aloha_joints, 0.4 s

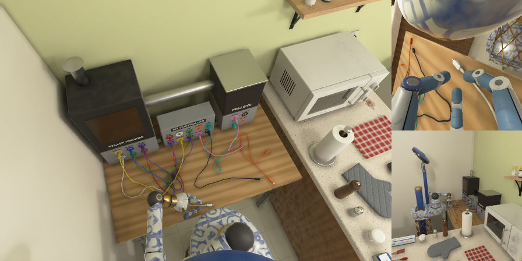R joints -104 101 -82 118 -127 -89 91, 287 92 59, -19 -75 -64, 16 62 -77, 24, tips 0 -20 146, 18 10 146, -18 10 146. Torso joints 589. Base. Camera 9 180 1335, 47 -15 -87, -32 -95 -1
[-1.818, 1.768, -1.430, 2.062, -2.210, -1.547, 1.592, 0.17, 0.000, -0.020, 0.146, 0.018, 0.010, 0.146, -0.018, 0.010, 0.146, 0.589, 0.000, 0.000, 0.000]

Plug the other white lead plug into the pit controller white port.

[-1.819, 1.769, -1.418, 2.095, -2.200, -1.522, 1.570, 0.12, 0.000, -0.015, 0.144, 0.012, 0.007, 0.144, -0.012, 0.007, 0.144, 0.589, 0.000, 0.000, 0.000]
